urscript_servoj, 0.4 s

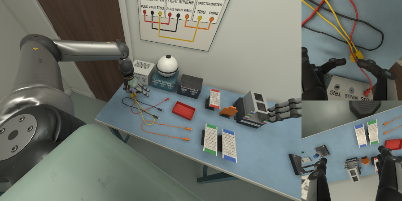R joints -36 141 51 107 -79 37 58, 496 -260 1170, 0 0 -100, 0 100 0, 126, tips 0 -75 145, 23 74 147, 0 74 147, -23 74 147. L joints 101 69 -116 101 -69 0 55, 499 430 900, 9 -3 -100, -40 91 -6, 24, tips 0 21 129, 23 -103 129, 0 -20 131, -23 -99 133. Torso joints 757. Base. Head 33 51. Camera 118 43 1478, 52 34 -78, 55 -84 0
servoj([-0.6305, 2.4612, 0.8936, 1.8646, -1.3711, 0.6530, 1.0043]) # right
rq_move(0) # right
set_thumb([0.000, -0.075, 0.145]) # right
set_index([0.023, 0.074, 0.147]) # right
set_middle([0.000, 0.074, 0.147]) # right
set_ring([-0.023, 0.074, 0.147]) # right
servoj([1.7713, 1.2045, -2.0290, 1.7619, -1.1997, -0.0035, 0.9631]) # left
rq_move(207) # left
set_thumb([0.000, 0.021, 0.129]) # left
set_index([0.023, -0.103, 0.129]) # left
set_middle([0.000, -0.020, 0.131]) # left
set_ring([-0.023, -0.099, 0.133]) # left
set_torso([0.757])
set_base([0.000, 0.000, 0.0000])
set_head([0.5772, 0.8926])

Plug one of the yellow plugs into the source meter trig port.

servoj([1.7712, 1.2108, -2.0329, 1.7415, -1.1960, 0.0123, 0.8535]) # left
rq_move(165) # left
set_thumb([0.000, 0.033, 0.129]) # left
set_middle([0.000, -0.031, 0.131]) # left
set_ring([-0.023, -0.103, 0.129]) # left
set_base([0.000, 0.000, -0.0002])
